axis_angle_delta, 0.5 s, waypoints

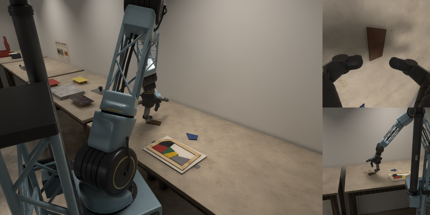R 466 543 72, 23 30 -93, 78 51 36, 48, tips 0 -37 158, 30 125 157, 0 34 160, -30 125 157. Base. Camera -39 -551 641, 42 82 -40, 88 -47 -3

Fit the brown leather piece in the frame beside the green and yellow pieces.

position: 1.8 2.2 -6.3; rotation: -0.79 0.61 -0.05 20.6; gripper: 4.7; thumb: 0.0 0.0 0.0; index: 0.0 0.0 0.0; middle: 0.0 0.0 0.0; ring: 0.0 0.1 0.0
base: 0.0 0.0 0.0
